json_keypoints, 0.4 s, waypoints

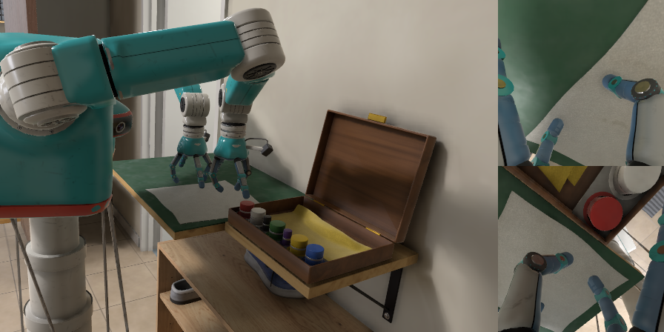R 392 18 79, -1 -2 -100, -99 -17 1, 28, tips 0 -21 123, 96 0 108, 0 21 123, -96 0 108. L 332 237 27, -2 1 -100, 99 17 -1, 67, tips 0 40 123, 96 0 109, 0 -40 123, -96 0 108. Base. Camera 145 -928 427, 28 92 -29, 96 -27 8
{"right": {"points": [392.8, 20.2, 199.1, 415.7, 22.4, 78.8, 368.1, 14.3, 79.3], "thumb": [0.0, -21.0, 123.0], "index": [96.2, 0.0, 108.4], "middle": [0.0, 20.7, 123.1], "ring": [-96.2, 0.0, 108.2]}, "left": {"points": [334.1, 235.8, 147.3, 375.1, 243.7, 26.6, 289.3, 229.3, 27.9], "thumb": [0.0, 40.2, 122.8], "index": [95.6, 0.0, 108.9], "middle": [0.0, -40.1, 123.1], "ring": [-96.2, 0.0, 108.4]}, "base": [0.0, 0.0, 0.000]}

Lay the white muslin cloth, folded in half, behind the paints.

{"right": {"points": [392.9, 20.0, 199.0, 416.1, 22.4, 78.8, 367.9, 14.1, 79.3], "thumb": [0.0, -21.1, 123.0], "index": [96.8, 0.0, 108.8], "ring": [-96.3, 0.0, 108.1]}, "left": {"points": [335.6, 235.0, 138.0, 377.2, 243.0, 17.5, 290.7, 228.4, 18.6], "thumb": [0.0, 40.3, 122.6], "index": [95.9, 0.0, 108.7], "middle": [0.0, -40.3, 122.9], "ring": [-96.2, 0.0, 108.3]}, "base": [-0.1, 0.0, 0.001]}
